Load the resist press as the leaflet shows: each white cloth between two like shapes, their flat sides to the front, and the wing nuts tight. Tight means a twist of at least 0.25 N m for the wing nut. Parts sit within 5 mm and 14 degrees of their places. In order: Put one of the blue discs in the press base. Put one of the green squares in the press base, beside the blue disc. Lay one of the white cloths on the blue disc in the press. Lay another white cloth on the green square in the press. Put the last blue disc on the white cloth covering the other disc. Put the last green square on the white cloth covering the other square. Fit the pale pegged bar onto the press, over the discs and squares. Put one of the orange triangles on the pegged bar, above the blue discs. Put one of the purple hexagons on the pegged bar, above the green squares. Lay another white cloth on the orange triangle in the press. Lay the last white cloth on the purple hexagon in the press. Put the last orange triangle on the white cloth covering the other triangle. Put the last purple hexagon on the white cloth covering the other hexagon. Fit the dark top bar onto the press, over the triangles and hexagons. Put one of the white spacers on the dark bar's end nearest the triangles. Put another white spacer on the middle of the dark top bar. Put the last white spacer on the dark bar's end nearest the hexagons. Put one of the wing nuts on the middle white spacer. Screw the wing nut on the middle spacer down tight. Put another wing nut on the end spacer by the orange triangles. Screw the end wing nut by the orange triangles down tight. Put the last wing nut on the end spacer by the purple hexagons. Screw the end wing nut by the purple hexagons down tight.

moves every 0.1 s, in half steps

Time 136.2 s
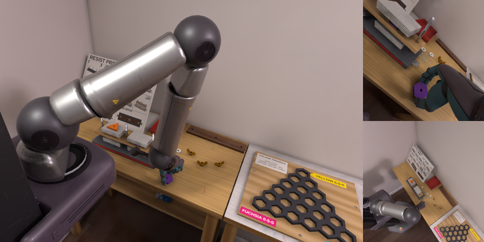C534 R497672407500600500529500596040t515516625i524571625m506571625r490540563l479540556e507534372

Rr500500497l501501498
Rt500509499r500500497l500501498
Rr500500497l500500498
Rl500500498
R500496500
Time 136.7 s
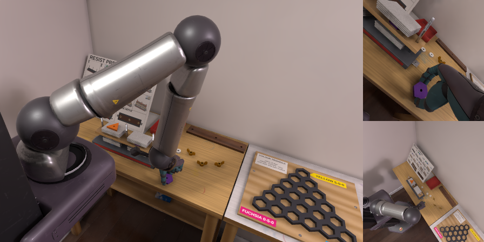C534 R497672407500600500529500596040t515516625i524570625m506571625r490540560l479540554e507534372

R500488500r500501499l500501499
R500474500
R498458498
R498454498r500501499
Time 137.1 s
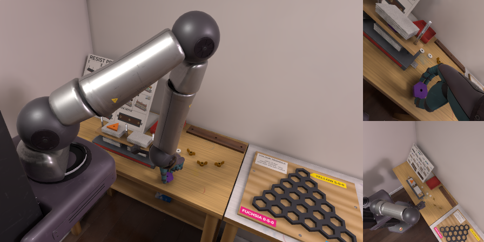C534 R497669407500600501529499596040t515516625i524571625m506571625r490541558l478541552e505531371

R497464496
R498480498
hold
hold
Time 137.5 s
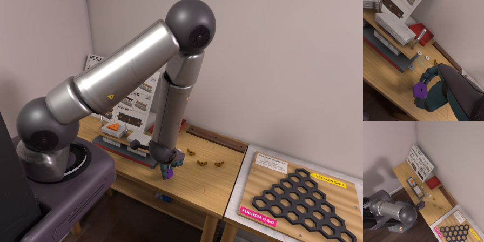C534 R497665407501600501529499596040t515516625i524571625m506571625r490542558l478541552e503527369

hold
R498468498
R496436501
R490398510
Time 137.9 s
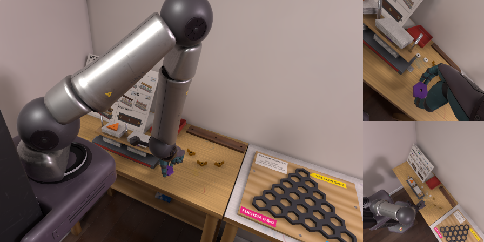C534 R497659407500600501529499596040t515516625i524571625m506571625r490542558l478541552e500523367

R478378523500502500500
R457378541500506500500
R438388559500510500500
R421408576500514502500
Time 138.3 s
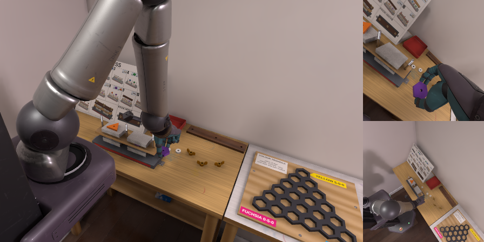C534 R490640414501600501532499595039t515516625i524571625m506571625r490542558l478541552e483506364

R412424590500516502500
R407442598500516500500
R405456598500516500500e384472561
R412494590500512500500e424498580
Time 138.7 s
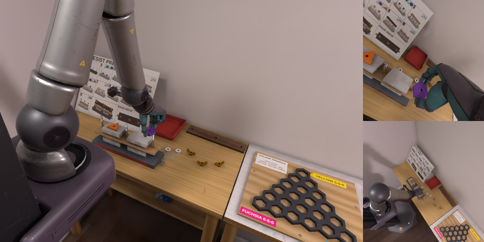C534 R476631429501600500540500591039t515516625i524571625m506571625r490542558l478541552e462497373

R421536578e465528605
R443574554500506500500e509556620
R467592531e535570616
R486580511e541566588
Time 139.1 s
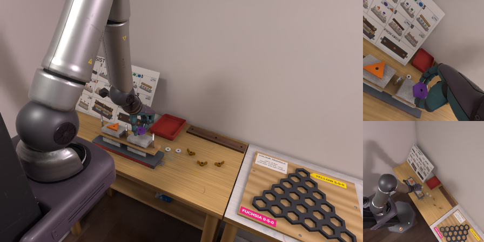C534 R467642438500600500543500590039t515516625i524571625m506571625r490542558l478541552e460503390

R496558501e534550559
R500530498e521530533
R500514498e511514514
Re505506505
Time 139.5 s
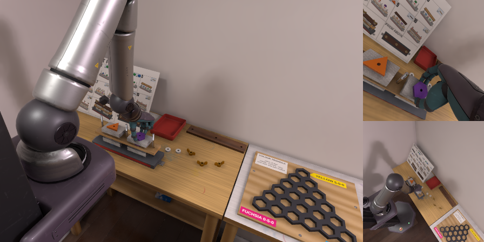C534 R467648438500600500543500590039t515516625i524571625m506571625r490542558l478541552e464510397

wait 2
R502498498t501507499i500497500
Rt500503500i500499500m500499500
Rt500499500i500501500m500501500
R500498498t500497500i500503500m500503500
Rt500495500i500505500m500505500
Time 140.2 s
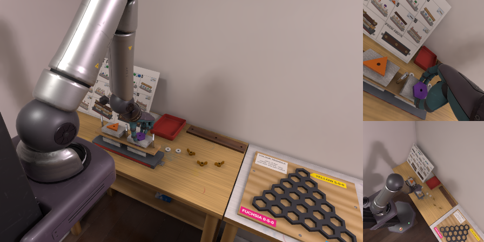C534 R467648438501600500543500590044t515514625i524573626m507573626r490542558l478541552e464510397

R500494498t500486500i500516500m500517500r500499502l500499502
R500480498t500477499i500527500m500526500r500497503
R502458498t500480499m500525500r500499506l501498503
R511426502l501498503
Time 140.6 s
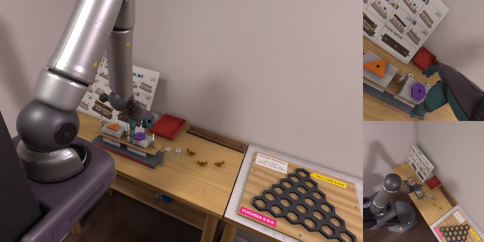C534 R467644439501600500543499590095t514491624i524600626m507601626r490540562l479539555e462508395

R525406505i500505499l501498503
R558414517m500501499r500500502l500500502
R589440530r500500502
R614480539l500500501
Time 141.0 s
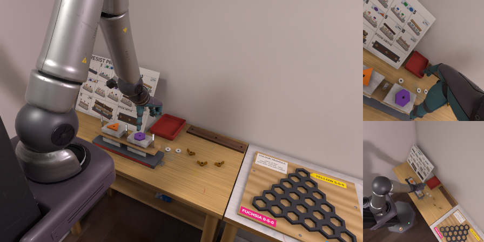C534 R474632441501600501543499590096t515489623i524604625m507604625r490540565l479539558e458499383

R624512543l500500502
R628534542
R630542542
R628544542502502500500
